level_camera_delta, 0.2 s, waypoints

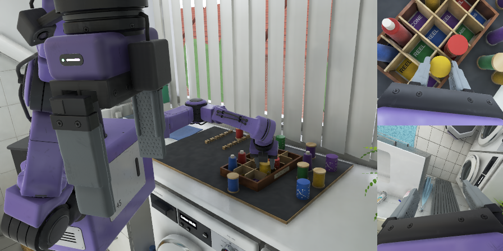R -66 128 255, 0 100 0, 32 0 95, 94. L 251 544 1048, 16 87 47, 94 0 -33, 42. Base. Camera 622, -2 33 94, 100 7 0

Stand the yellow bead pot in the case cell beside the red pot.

R500500500 L500502500500500500490 B500500500
